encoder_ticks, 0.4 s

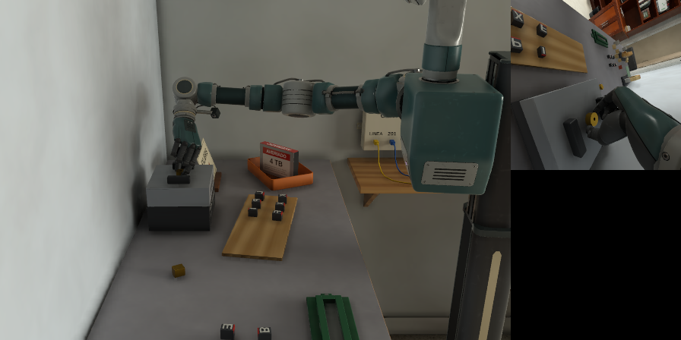R joints 77 30 -64 41 111 -94 -125, 670 -179 145, 33 24 -91, -60 80 -1, 14, tips 15 26 124, 15 68 126, 6 43 74, -10 40 66, -21 39 59. Torso joints 655. Base. Camera 273 1168 690, 13 -92 -37, -99 -14 -1
2926,2390,1324,2513,3305,980,628,14,15,26,124,15,68,126,6,43,74,-10,40,66,-21,39,59,655,0,0,2048

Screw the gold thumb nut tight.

2886,2459,1343,2657,3294,1095,792,13,15,26,124,15,66,125,6,43,74,-11,40,66,-21,39,60,655,0,0,2048
